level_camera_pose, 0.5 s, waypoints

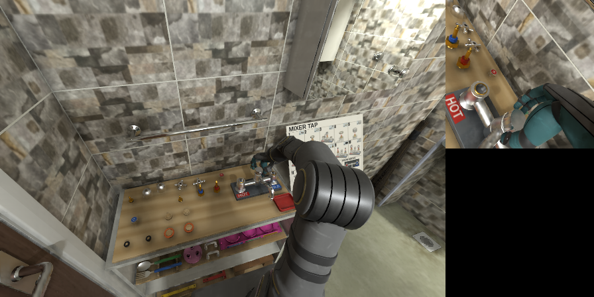R 153 542 523, 1 100 -1, -53 1 85, 39, tips 13 13 105, 20 65 105, 5 65 105. Camera 668, 0 63 78, 100 0 0
R538636381501600499447501585039t500500500i500500500m500500500

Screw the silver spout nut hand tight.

R539635381500600500401500517038t501501500i500499500
